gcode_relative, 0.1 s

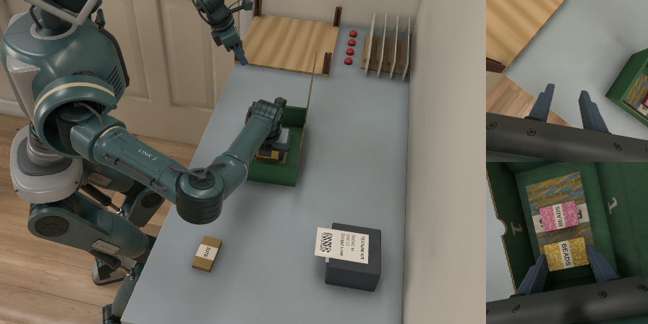R 480 -190 52, 16 30 -94, 88 -47 -1, 59. L 504 130 144, 41 -3 -91, -8 -100 0, 40. Base. Camera 148 -1061 995, 20 66 -72, 96 -29 0

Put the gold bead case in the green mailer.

T1 G91 G1 X-0.2 Y-0.2 Z-5.0 A0.0 B0.0 C0.0 S55.4
